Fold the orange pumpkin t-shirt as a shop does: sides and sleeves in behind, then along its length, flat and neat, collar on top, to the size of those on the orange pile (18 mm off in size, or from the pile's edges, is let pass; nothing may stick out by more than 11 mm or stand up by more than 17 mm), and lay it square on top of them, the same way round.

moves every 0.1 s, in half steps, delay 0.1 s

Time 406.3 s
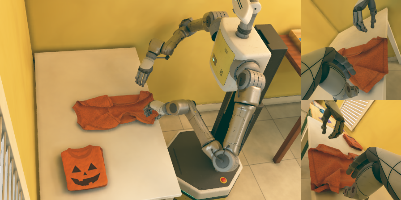C546 R538879638487595471461469414029t515528634i525574635m507573635r489574631e607847742 L552880577488599509575515436027t515471634i525428636m506428635r489428631e634852492

R498510502496462502500 L496512498500538496500
R498512502496462502500 L494512500500536498500
R498514502494462500500 L494512500500536498500
R496516502494462500500 L494514502498534498500
R494516502494462500500 L492514504498534498500
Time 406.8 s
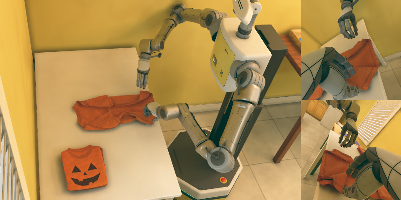C546 R537882638497593464492464407029t515528634i525573635m507573635r489574631e589827749 L551883577493599511550513414027t515471634i525428636m506428635r489428631e623837483

R498520498492462498500 L492518506498534498500
R500520494492462498500 L496518502498534500500
R502522492494464500500 L498518500498530500500
R502524492496468500500 L500520500498526498500
R502526490498480498500 L500526502500516498500
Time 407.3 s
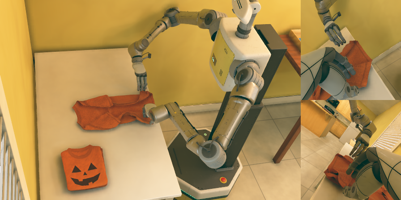C546 R537888637510591459522458412029t515528634i525573635m507573635r489574631e580830742 L549889578497599511523511403027t515471634i525428636m506428635r489428631e611827482

R504526490 L500530502500506500500
R504520490 L504526502
R504514492 L504518500
hold
R502502500 L502502500
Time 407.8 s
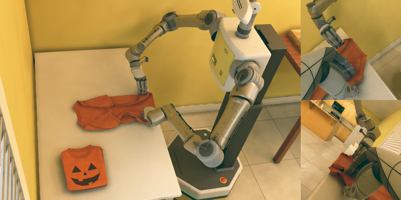C546 R537894635513590459527457414028t515529634i525573635m507573635r489574631e578835737 L549895578498599511518511402027t515471634i525428636m506428635r489428631e608828484

R502502500
Rt500498501
hold
Rt500500501i500497500m500497500r500497500 Lt500497500i500504500m500504500r500503500
R502502498t501503500i500495500m500495500r500495500 L500500498t501495500i500506500m500505500r500504500
R502502496t501504500i500495500r500495500 L500502500i500506500m500505500r500504500
Rt501504500i500495500m500495500r500495500 Lt501496500i500506500m500506500r500504500
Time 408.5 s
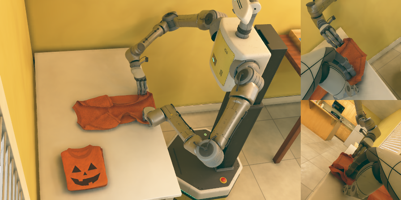C546 R537894635513591460527458414022t516532634i525570635m507570635r489570631e578835737 L549895578498599510518511402020t516468634i525432636m506432636r489431631e608828484

Ri500495500m500495500r500495500 Lt501496500i500506500m500505500r500504500
R502498500t500503500i500495500m500495500r500495500 Li500506499m500506499r500504500
Rt500503500i500495500m500495500r500495500 Lt501496500i500507499m500506499r500505500
Rt501503500i500494500m500495500r500495500 Lt501496500i500506500m500505500r500505500
Rt501503500i500494500m500495500r500495500 Lt501496500m500504500r500505500
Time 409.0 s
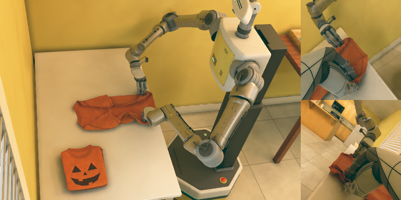C546 R537894634513591460527457414009t516537634i525563636m507563635r489562631e578835736 L549895578498599510518511402007t516463634i525441635m506440635r489437631e608828484

Rt501504500i500494500m500495500r500495500 Lt501496500i500505500m500504500r500505500
Ri500494500m500495500r500495500 Lt501496500i500506499m500505500r500505500
Rt501504500i500494499m500495500r500494500 Lt501495500m500505500r500505500
Rt501504501i499494499m500494500r500494500 Lt501494500m500505500r500505500
Rt501505500 Lt501492498i498505498m500503498r500505500
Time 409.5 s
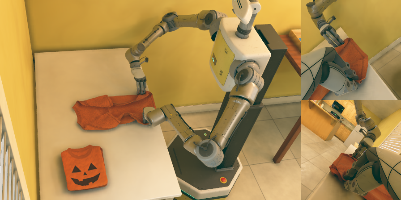C546 R537894634513591459527457414000t517541635i526555636m507555636r489554632e578835737 L549895578498599510518511402000t517461635i526446636m507445636r489445631e608828484

Rt501507500 Lt503477492i496513495m499508496r500503500
Rt501509497i499495498m499496498 L502502498t505464483i494520491m499512494
Rt503524491i497488495m499492496 Lt505460479i493523488m499513493
Rt505537482i494481491m499488493 Lt505460479
Rt506542478i493479489m499487492 Lt505460479
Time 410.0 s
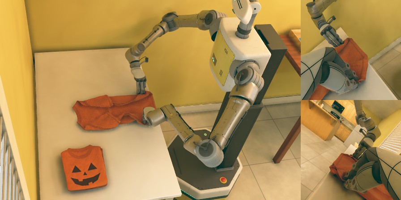C546 R537894634513590459527457414000t517542635i526551635m507553636r489551632e578835737 L549895578498599510518511402000t517459635i525447635m506448635r489449631e608828484

Rt506541479m497487493 Lt505461480
Rt505541479 Lt505461480
Rt505537480 Lt505461480
Rt505536480m498494497 Lt505462480
Rt505536480 Lt505462480
R504492498502500502500t505536480 L506494500t505462480
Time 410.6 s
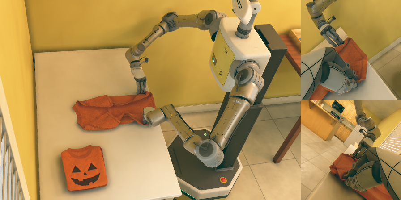C546 R537894634513591460527458414000t518547634i526553635m507546633r489551632e578835737 L549895578498599510518511402000t517458635i526447636m505448635r489449631e608828484

R508486496506500502500t505536480 L510486500498500500500t505462480
R512476496510500504500t505536480 L514476503t505462480
R516470495514500505500t505536480 L518466505498500500500t505462480
R516468495514500505500t505536480 L520466505496500500500t505462480
R516470495512500504500t505536480 L520468503t505462480
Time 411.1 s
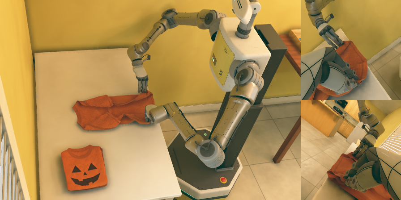C546 R540889634510594467528466410000t518547634i526553636m507546633r489551632e576831739 L552890579498600509518509402000t517457634i526446636m505448635r489449631e609827483

R510474494510500504500t505536480 L516476503498500498500t505462480
R508482496508500502500t505536480 L512482500t505462480
R506490498t505536480 L506490500t505462480
Rt505536480 Lt505462480
Rt505536480 Lt505462480
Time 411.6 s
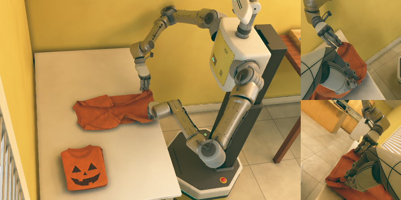C546 R541885633508596474529472408000t518547634i526554636m507546633r489551632e574826740 L554886579499600507518507402000t517457634i526446636m505448635r489449631e609825481

R502498500t505536480 Lt505462480
Rt505536480 Lt505462480
Rt505536480 Lt505462480
Rt505536480 L504498500t505462480
Rt505536480 Lt505462480
Rt505536480 Lt505462480
Rt505536480 Lt505462480
Rt505536480 Lt505462480
Rt505536480 Lt505462480
R504498498502500502500t505536480 Lt505462480
R510498494506498502500t505536480 L506498502t505462480
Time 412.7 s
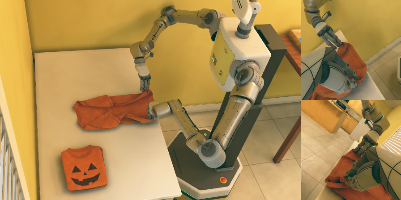C546 R541885633508596473529472408000t518547634i526554636m507546633r489551632e574826740 L555885579499600507518507402000t517457634i526446636m505448635r489449631e609825481

R520498489510498502500t505536480 L510498502t505462480
R529498483516496505500t505536480 L512496502t505462480
R535498477520496507500t505536480 L514496503498500502500t505462480
R535498473522496507500t505536480 L516498505t505462480
R535500471522494507500t505536480 L516500505t505462480
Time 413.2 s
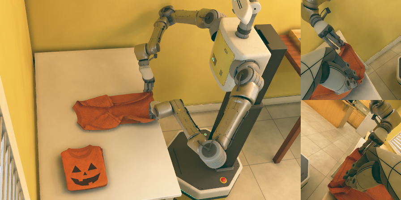C546 R547885630505599486532486406000t518547634i526554636m507546633r489551632e571826738 L557885580498600506518507402000t517457634i526446636m505448635r489449631e610825481

R531506471522494509500t505535480 L514498505t505462480
R529514471522494509500t505535480 L512498504t505462480
R525520471520494509500t505535480 L512498504t505462480
R521522473518494509500t504535480 L512498504t505462480
R517524477514496507500t504535480 L510498506t505462480
